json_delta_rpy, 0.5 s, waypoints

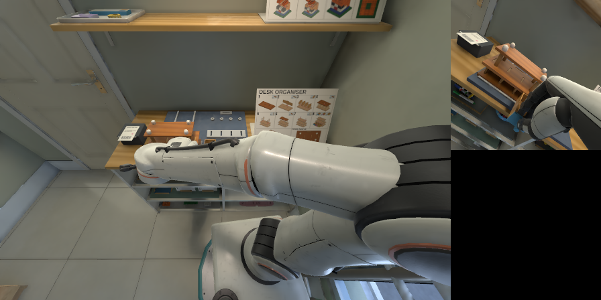R 407 285 118, 11 -3 -99, 99 -11 11, 0, tips 21 55 177, 33 77 179, 9 76 178, -14 60 80, -31 59 72. Base. Camera 17 148 655, 64 -8 -77, -12 -99 0

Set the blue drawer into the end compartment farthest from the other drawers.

{"arm": {"position": {"x": 20.4, "y": 122.0, "z": -26.2}, "rotation": {"roll": 0.6, "pitch": 0.4, "yaw": 0.3}, "thumb": {"thumb_x": 0.8, "thumb_y": 13.4, "thumb_z": -4.1}, "index": {"index_x": -1.1, "index_y": -6.0, "index_z": -2.3}, "middle": {"middle_x": -0.4, "middle_y": -6.0, "middle_z": -2.7}, "ring": {"ring_x": -0.2, "ring_y": 0.7, "ring_z": -0.1}, "little": {"little_x": 0.7, "little_y": 0.0, "little_z": -0.1}}, "base": {"forward": 0.0, "left": 0.1, "turn_left": 0.0}}
